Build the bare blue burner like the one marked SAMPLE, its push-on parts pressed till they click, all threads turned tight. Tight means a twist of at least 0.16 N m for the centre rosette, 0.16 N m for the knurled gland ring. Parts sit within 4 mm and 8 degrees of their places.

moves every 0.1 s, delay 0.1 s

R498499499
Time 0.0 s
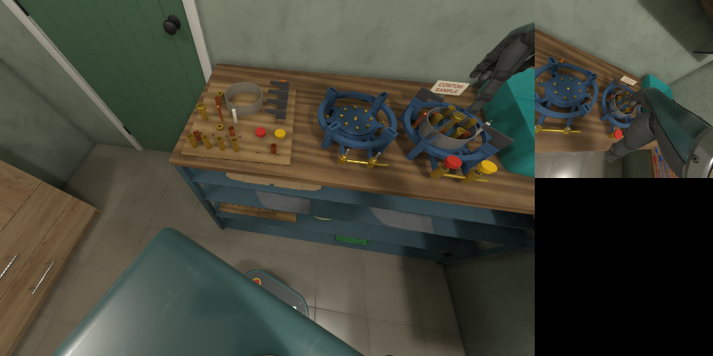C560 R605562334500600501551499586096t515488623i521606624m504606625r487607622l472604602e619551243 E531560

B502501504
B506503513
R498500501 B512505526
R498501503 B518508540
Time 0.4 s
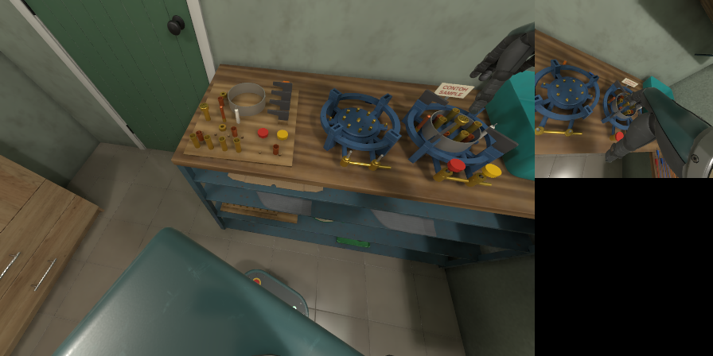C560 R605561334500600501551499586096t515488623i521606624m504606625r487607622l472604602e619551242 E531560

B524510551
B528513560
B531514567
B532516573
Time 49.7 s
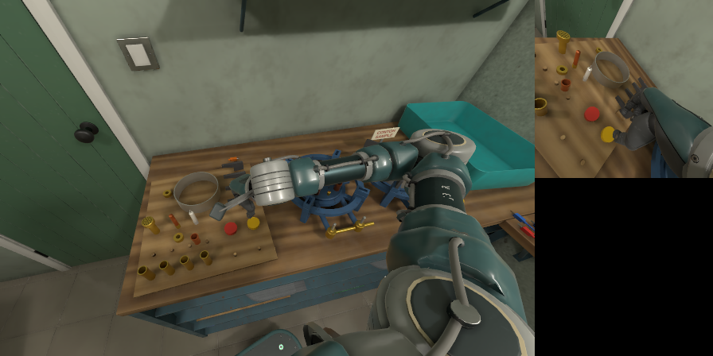C549 R485618325501600500443500582021t515522624i515572626m507543574r490540566l478539559e584567320 E472548

R439513479e430519522
R443515480500498500500e436520513
R450518482500497500500e445518505
R466519487e465516500
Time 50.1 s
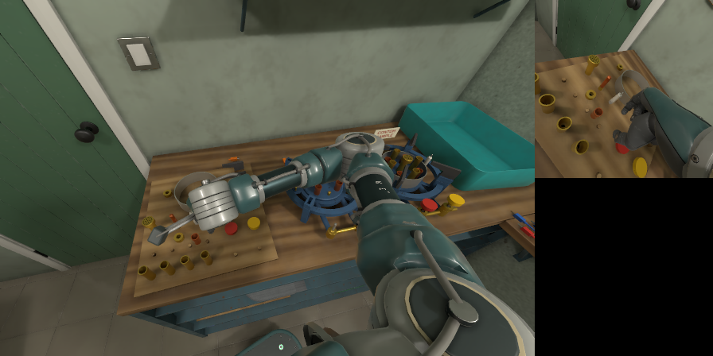C549 R460624316501600500440501580021t515522624i515572626m507543574r490540566l478539559e553576331 E472548

R480518492e482511499
R492511495e493506499
hold
hold
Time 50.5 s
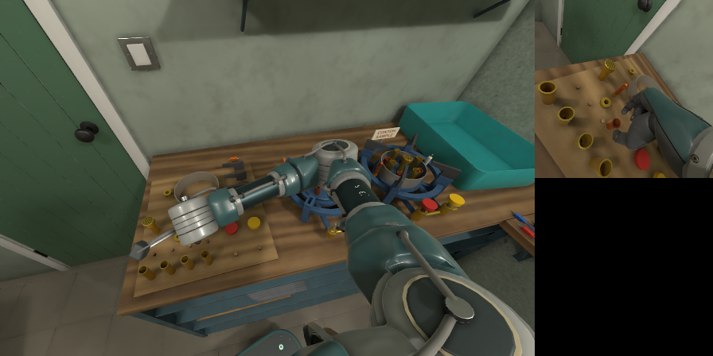C549 R452630314501600500439500580021t515522624i516572626m507543574r490540566l478539559e542581330 E472548

hold
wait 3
R499508499t500505500i500495500
R498516499
R499517499t500505500i500495500
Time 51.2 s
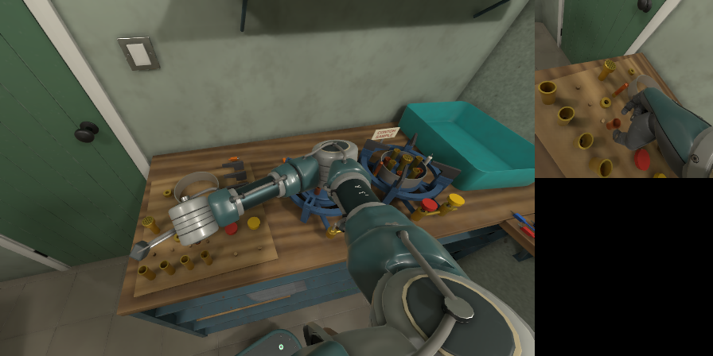C549 R452631314501600500439500579019t515523624i516571626m507543574r490540566l478539559e542582330 E472548

R500514498t500504500i500495500
R500508498t500503500i500495500
Rt500503500i500495500
Rt499503500i500494500
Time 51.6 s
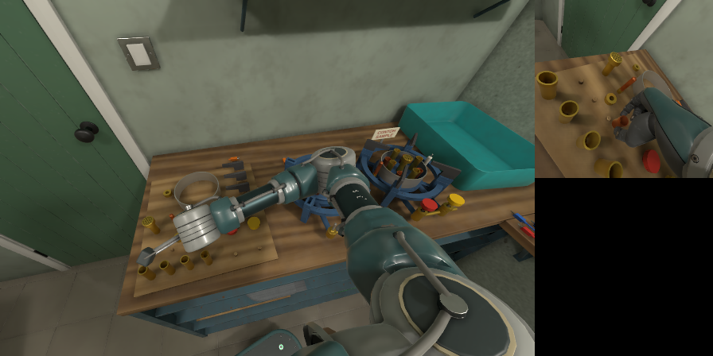C549 R452637314501600500439500579010t515529624i516564626m507543574r490540566l478539559e542585329 E472548

Rt499504500i500494500
Rt500502499i500496498
Rt501507498i501493497m500500497r500500497l501500498
Rt502511497i502491497
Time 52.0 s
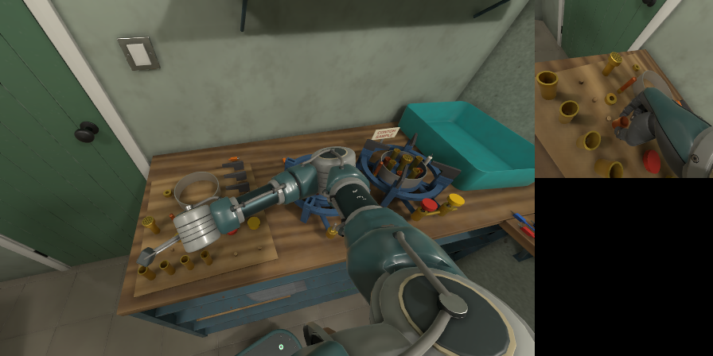C549 R452637314501600500439500579008t514529625i515561626m507543574r490540566l478539559e542585329 E472548

Rt503521493i503482493m500500497r500500497l501500497
Rt504531487i505472486m500500497r500500497
Rt505531486i506470485m500500497r500500497l500500498
Rt504532486i506469485m500500497r500500497l500500498
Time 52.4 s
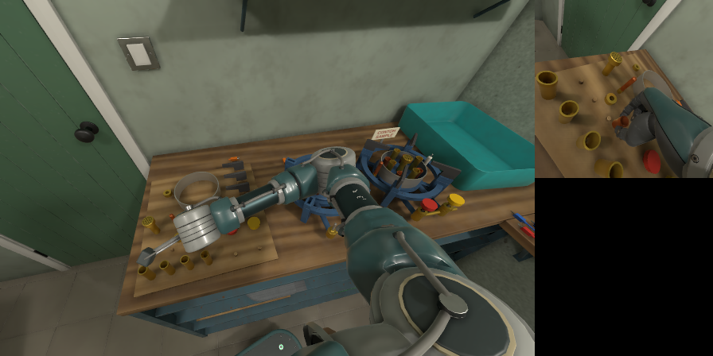C549 R452637314501600500439500579005t515531624i516560625m507543571r490540562l479540556e542585329 E472548

R500497499m500500497r500500497l500501498
R500494499m500500497l501501498
R499489499t505531486m500500497r500501498l500501498
R500485499
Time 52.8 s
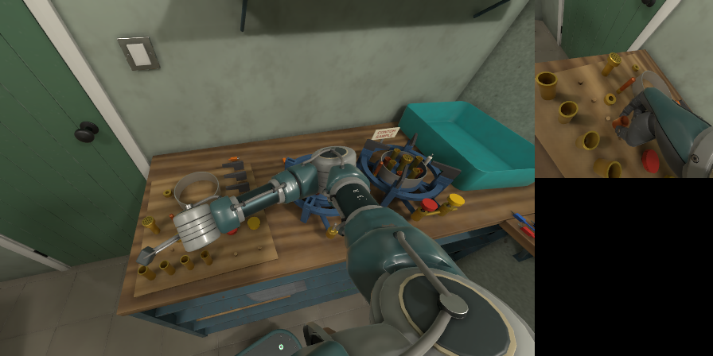C549 R452636314501600500439500579005t514532624i516560625m507544567r490540559l479540554e542585329 E472548

R507479503t506531486m500501497r500501498l500501498
R517475510501501501500e522482504
R532475518e540478501
R544477525500502500500i506469484r499502499e555478496
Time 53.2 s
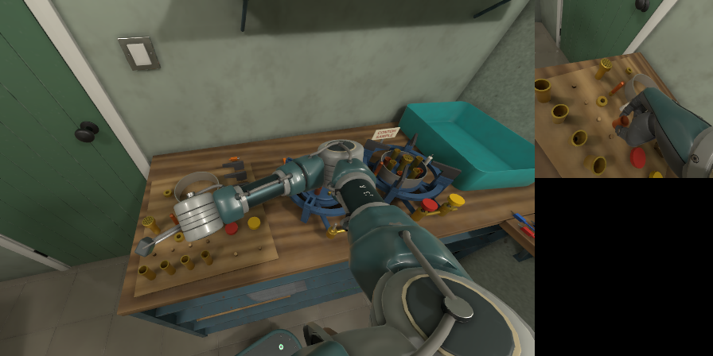C549 R456628316500600501440499580005t514532624i516560625m507544563r490541557l478541552e547580331 E472548

R551481530500503500500e564478489
R553486531500503500500
R553489532500503500500
R553491532501503499500
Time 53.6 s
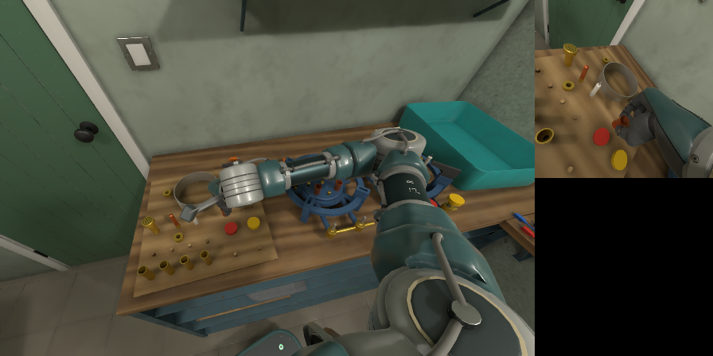C549 R477619329500600501443499582005t515532624i516560625m507545563r490542556l478542551e572570326 E472548

R554493532501502499500
R554494532500502500500
R554495533500503500500
R554497532501503500500
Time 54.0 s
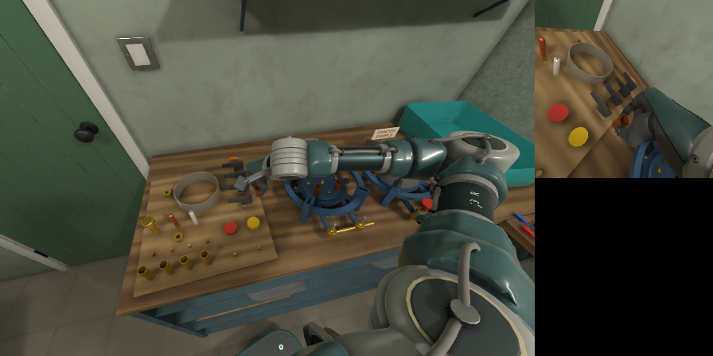C549 R500616344500600501446499584005t515532624i516560625m507545563r490542556l478542551e596563312 E472548

R555500532501503500500
R554502532501503500500
R550504530501503500500
R544506526501503500500
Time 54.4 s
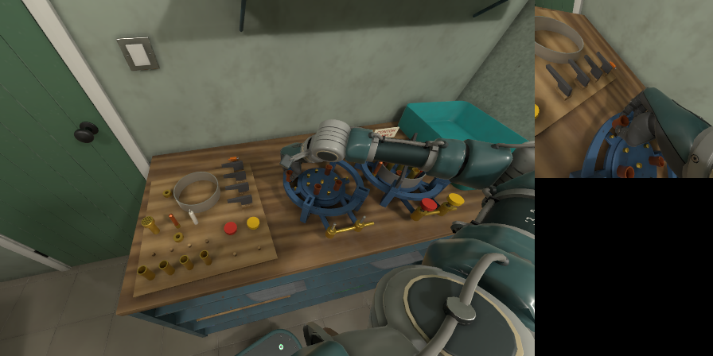C549 R524616358500600501450499586005t515532624i516560625m507545563r490542556l478542551e609558297 E472548

R533509519
R521511511500501500500t507531486
R509508504
R502502500
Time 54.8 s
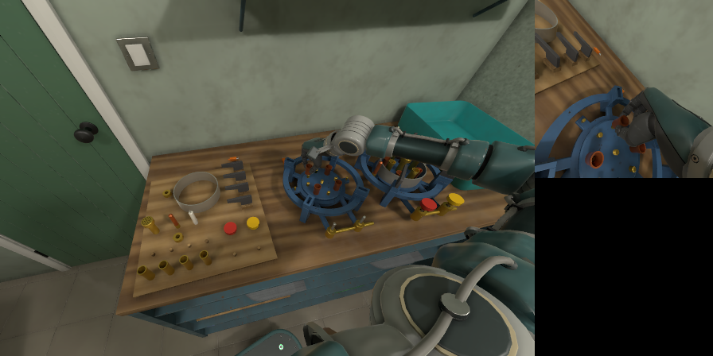C549 R539620367499600502452498588005t515532624i516560625m507545563r490542556l478542551e612555292 E472548

hold
hold
hold
Rt503531486
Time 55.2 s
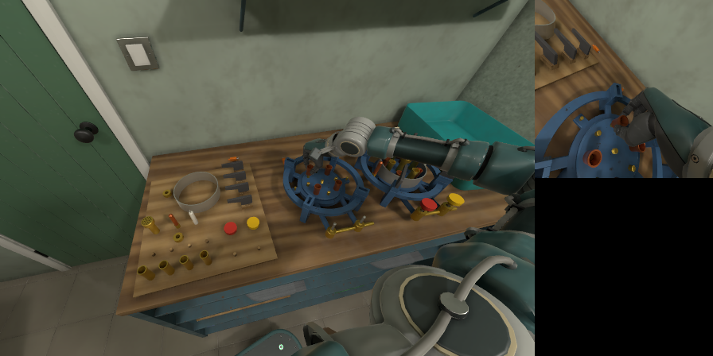C549 R540621368499600502452498588005t518532624i516560625m507545563r490542556l478542551e612555292 E472548

hold
hold
hold
hold
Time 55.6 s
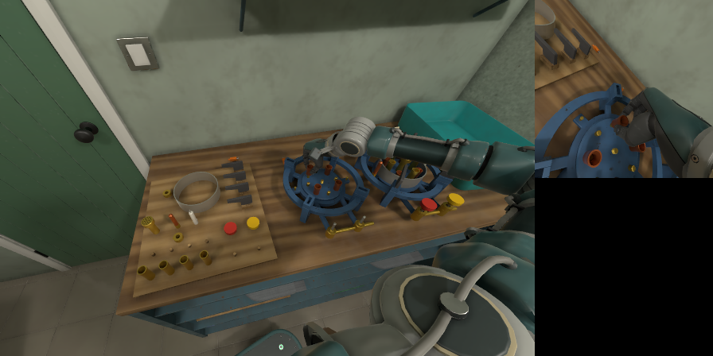C549 R540621368499600502452498588005t517532624i516560625m507545563r490542556l478542551e612555292 E472548

R499499498
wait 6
R499500499501500499500t502530487
R499502499502500498500
R499504498
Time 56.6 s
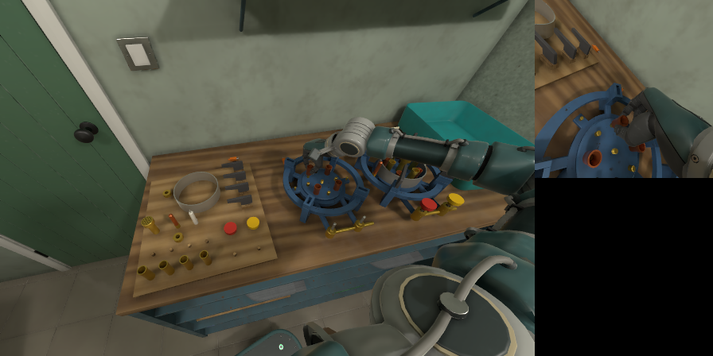C549 R540621368500600503452498588005t516532624i516560625m507545563r490542556l478542551e612555292 E472548

R499504498
R499505499
R500505499500500499500
R500506498
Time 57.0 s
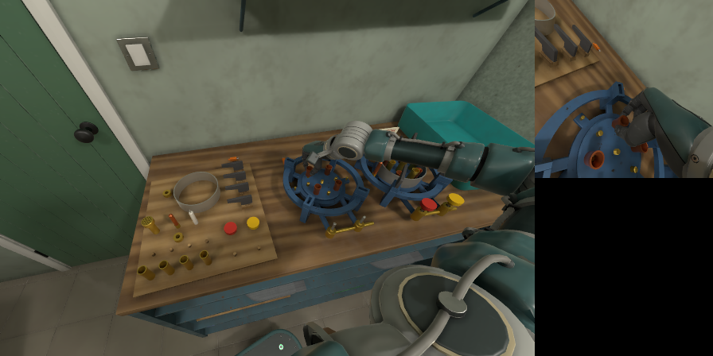C549 R540623368501600504452497588005t516532624i516560625m507545563r490542556l478542551e612556292 E472548

R500507498
R501509498
R501508499
R500508498
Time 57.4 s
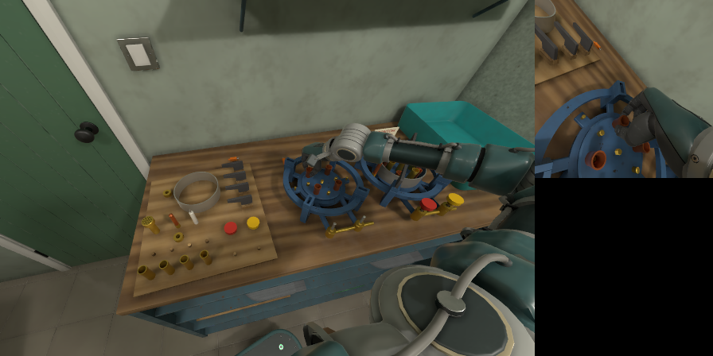C548 R540625368501600504452497588005t516532624i516560625m507545563r490542556l478542551e612556293 E472548

hold
hold
hold
R501504499t502516495i503483494
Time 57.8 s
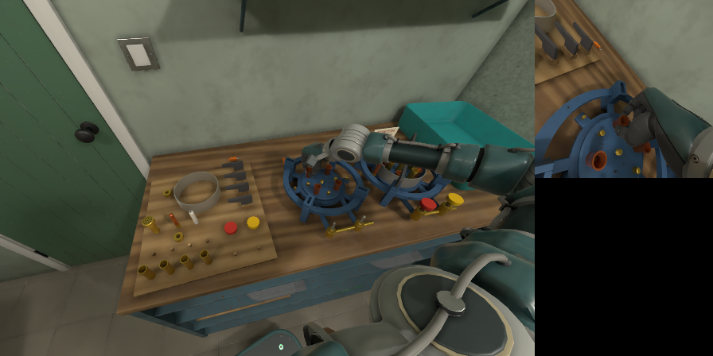C548 R540625369501600504452497588005t516532624i516560625m507545563r490542556l478542551e612556294 E472548

R501501499t499500500i500499500
R501497499t500499500i500501500
R501492498t500499500i499501500
R500484498t500499499i500501499
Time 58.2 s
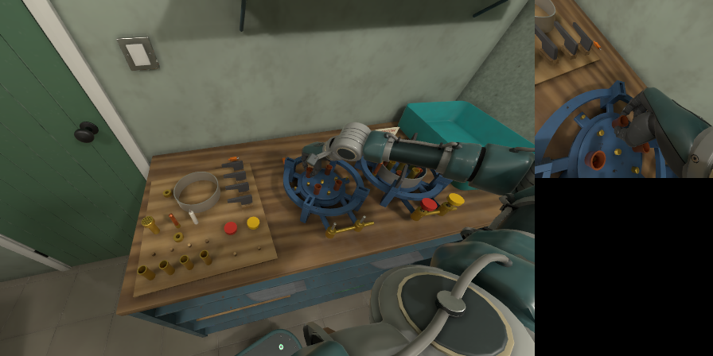C549 R540624368502600503452498588009t516530624i516562626m507545563r490542556l478542551e612556293 E472548

R500478497t500498499i500502499
R502483493499500501500t500495500i500506500m500500503r500500503l500499502
R504492490t499496501m500500506r500499504l501497503
R505499488498500501500i499503500m499500507r501497504l501498505
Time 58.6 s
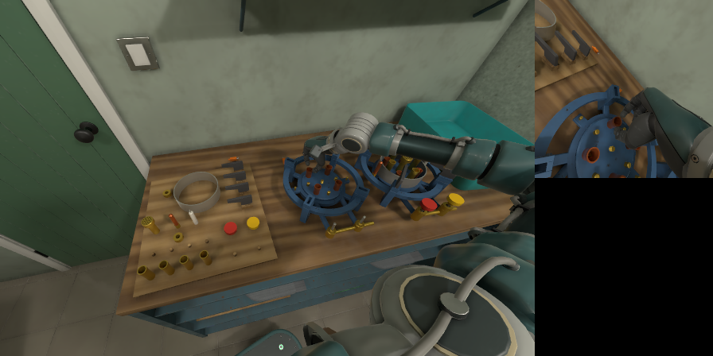C549 R541617366501600502452498588014t516527623i516566625m507544565r490542558l478541552e613555291 E472548

R505503489497500501500m499500506r500499505l500499503
R503506493m499499505l500500502
R500508496t500501500r500500504l500500502
R499511498m500500502r500500502
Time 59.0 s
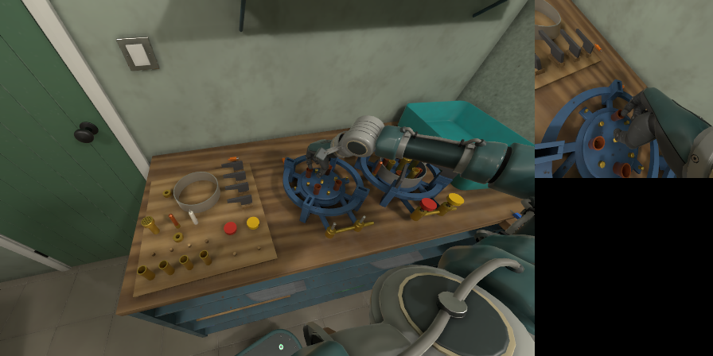C549 R542619363500600500452500588016t515525624i515568625m506543572r490541563l478539556e614553288 E472548

R499514498m500500502r500500502l501500502
R499519497i500502501
R499522497i500505502r500500501l500500502
Ri499507503l500500501
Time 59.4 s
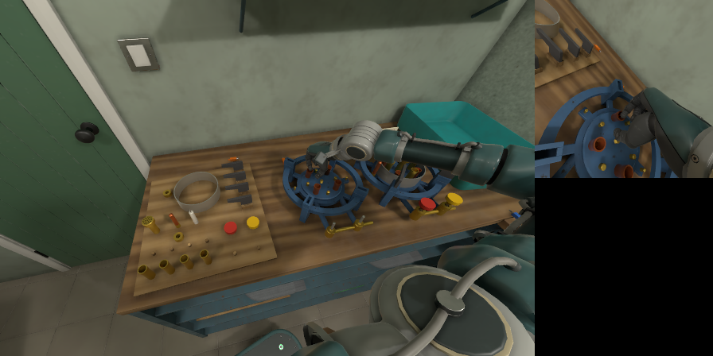C548 R542621365499600503452497588012t515526624i516562623m506543574r490541565l479539559e614554289 E472548

Ri499509504
R499515496i499510504
R499508496i499512504
R500494498
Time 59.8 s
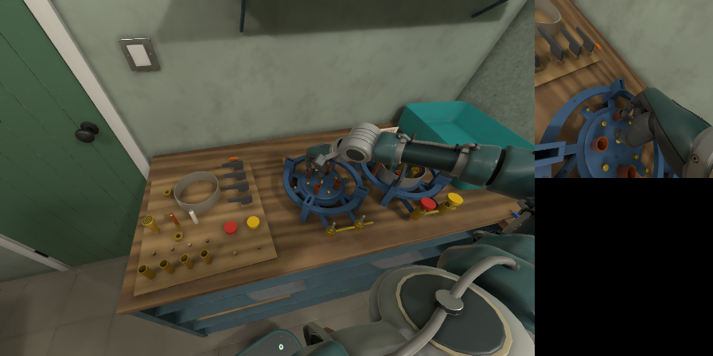C548 R542622364499600502452498588014t515526624i515565625m506543574r490540566l479539559e614554289 E472548

R499487498i499509502
R499488499
R499494499i500499500
Ri500494498
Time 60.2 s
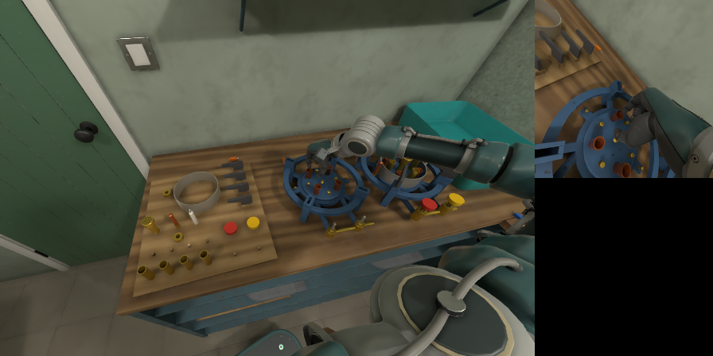C549 R543618363500600500452500588018t515526624i515575627m506543575r490540566l479539559e615553287 E472548

hold
R498498497t500498500i500498499
R492494493t500496500i500502500
R483489489i500503500
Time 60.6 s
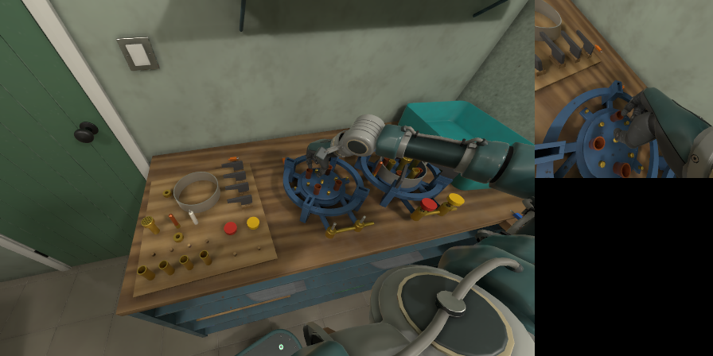C549 R542617363500600500452500588016t515525624i515569625m506543575r490540566l479539559e614553288 E472548

R471489481500499499500
R460491474500498499500
R453494469500498500500
R449495467500498500500
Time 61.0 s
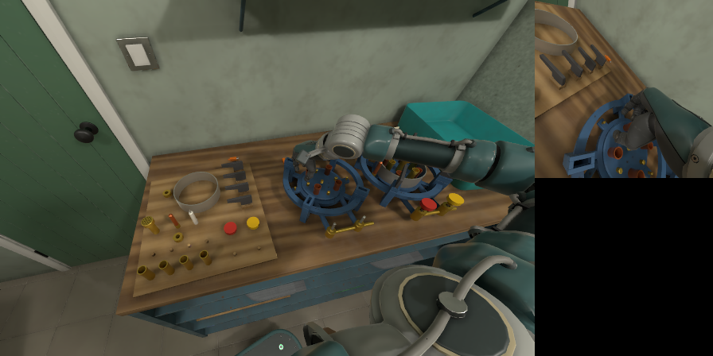C549 R528613354501600500451500587021t515522624i515572625m506543575r490540566l479539559e612555291 E472548

R448497466500498500500
R447498466500498500500
R447500465500498500500e465518538
R448500465500498500500e457517539
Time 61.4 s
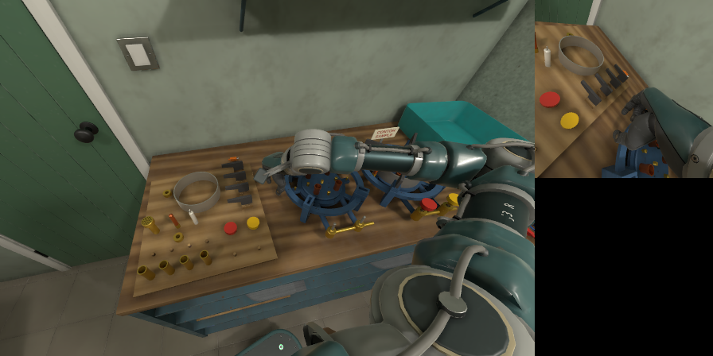C549 R505612340501600500448500586021t515522624i515572625m506543575r490540566l479539559e603562305 E472548

R448500465500498500500
R448501466500498500500
R447502466500498500500
R447503465500498500500
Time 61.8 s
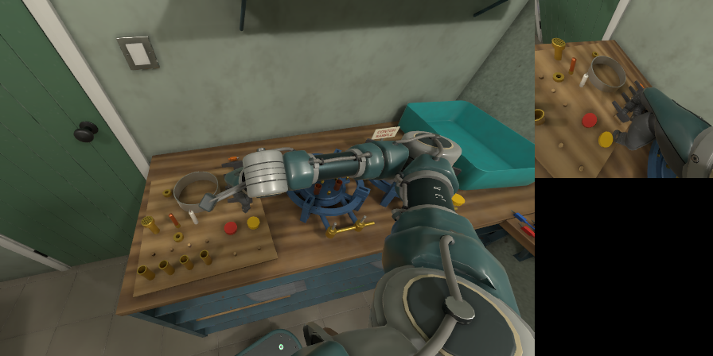C549 R483612325501600501446500584021t515522624i515572625m506543575r490540566l479539559e580570322 E472548

R448504465500497500500e433514519
R448505465e431512512
R448505465500498500500e430513505
R448507465500498500500e432512499
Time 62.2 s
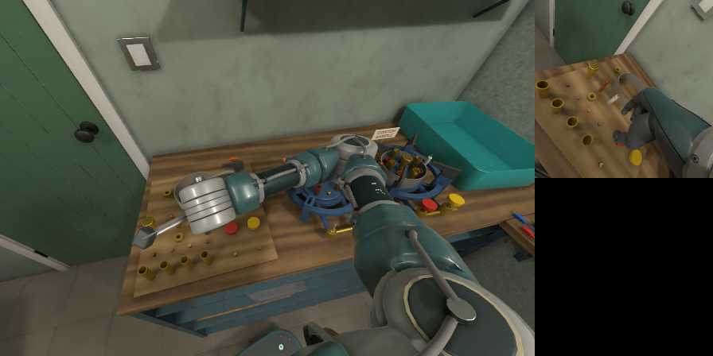C549 R460615310501600501443500582021t515522624i515572625m506543575r490540566l479539559e549578331 E472548

R448508466500498500500e435510493
R449509466500498501500e440509488
R454511468500498501500
R461513473500498500500
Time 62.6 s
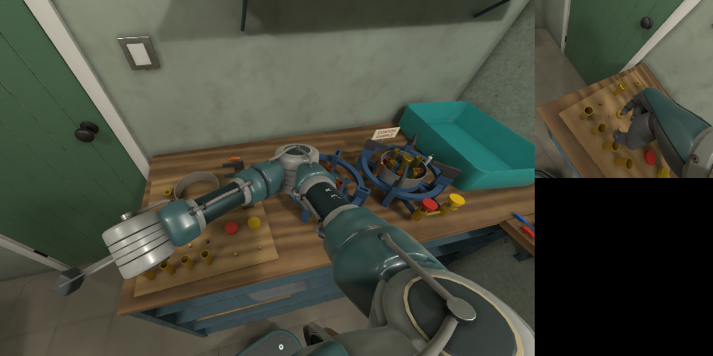C549 R439618296501600501441500581021t515522624i515572625m506543575r490540566l479539559e520582328 E472548

R472514481
R482514488
R492508494
R498503497
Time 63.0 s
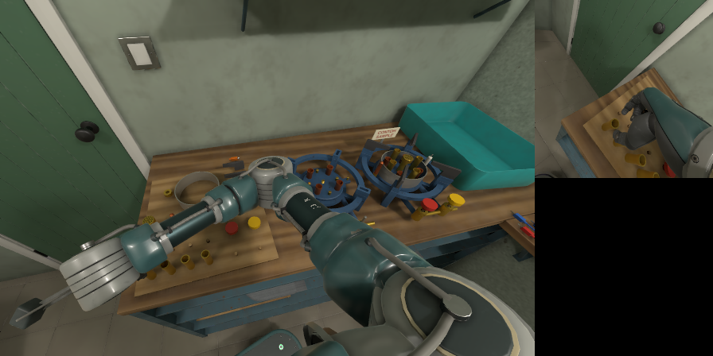C549 R428624289501600501440500580021t515522624i515572625m506543575r490540566l479539559e507586322 E472548

hold
hold
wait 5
R501500499
hold
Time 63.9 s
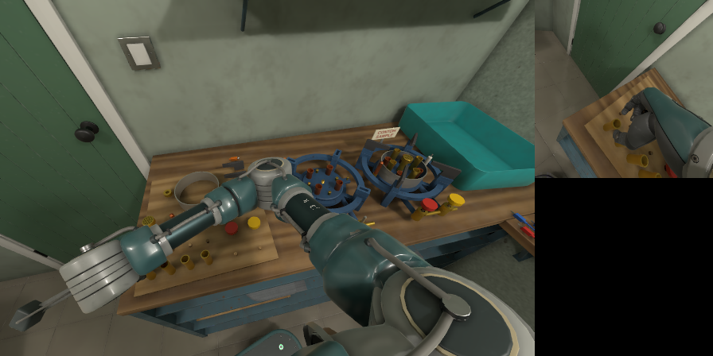C549 R427625289501600501440500580021t515522624i515572625m506543575r490540566l479539559e506587321 E472548

hold
hold
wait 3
R500512499t500506500i500495500
R500525498e505509498
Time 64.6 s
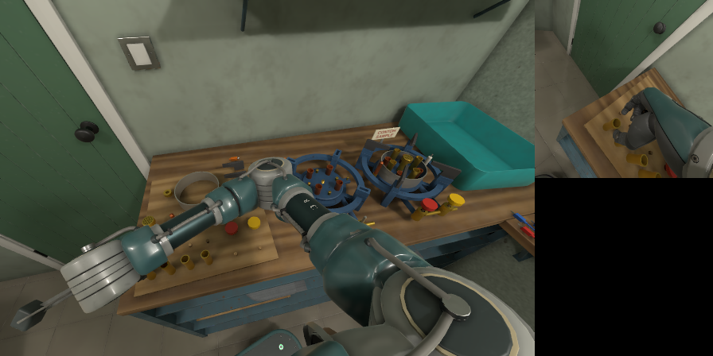C549 R428625289500600501440500580021t515522624i515572625m506543575r490540566l479539559e506587321 E472548

R500527498i500495500e505509498
R499521498t500504500i500495500
R500512499t500504500i500495500
R500504499t500504500i500495500
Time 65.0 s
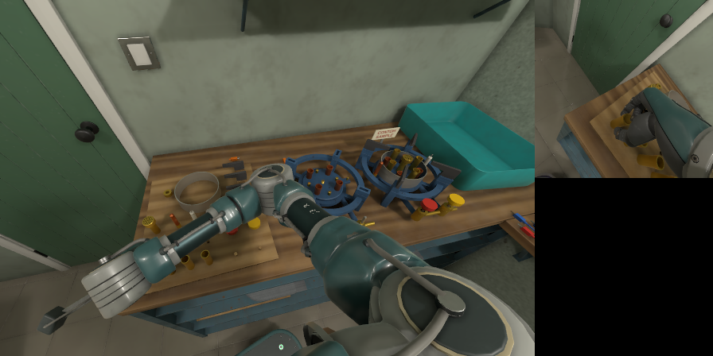C549 R428636289501600501440500580011t515529624i515565626m506543574r490540566l479539559e508591320 E472548

Rt500504500i500494500
Rt500499500i500498500
R500501498500499500500t501504499i501495498m500501500
Rt500507498i501493497m500500497r500500497l501500497
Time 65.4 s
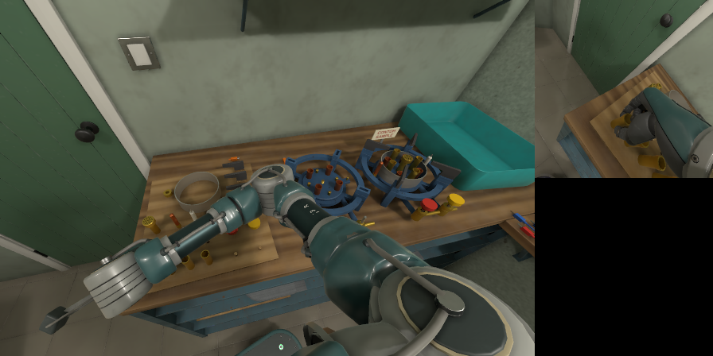C549 R428636289500600501439500580008t515530625i515562626m506543574r490540566l479539559e508591320 E472548

Rt501507498
Rt501511497i502490497m500500497r500500497
R500500499t502520493i503480493m500500497r500500497l500500498
Rt504531487i506470486m500500497l500500498
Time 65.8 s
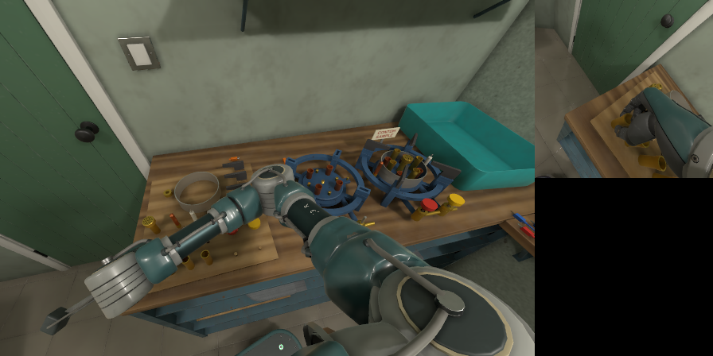C549 R428636289500600501439500579006t515532624i516562625m506544570r490540563l479539557e508591320 E472548

Rt504532486i506468485m500500497r500500497l500501498
Rm500500497r500500497l501501498
R500497499m500500497l501501498
R500494499m500500497r500501497l500501498
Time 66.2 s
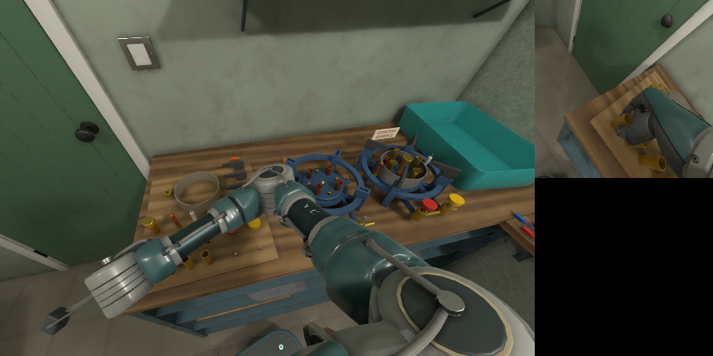C549 R428636289500600501439500579005t515533624i516560625m506544567r490540559l479540554e508591320 E472548

R500490499m500500497
R500484499
R502474500m500501498r499501499l500501499
R507467504
